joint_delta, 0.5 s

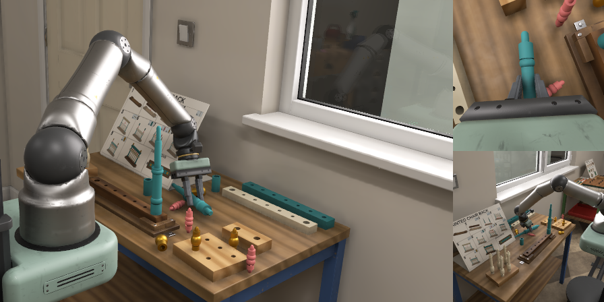R joints -43 60 -28 85 4 57 127, 549 148 29, -13 -45 -88, -96 28 0, 24. Torso joints 492. Base. Camera -441 -921 657, 68 66 -31, 71 -70 7

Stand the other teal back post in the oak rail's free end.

R505483486519486505487476 B500500500
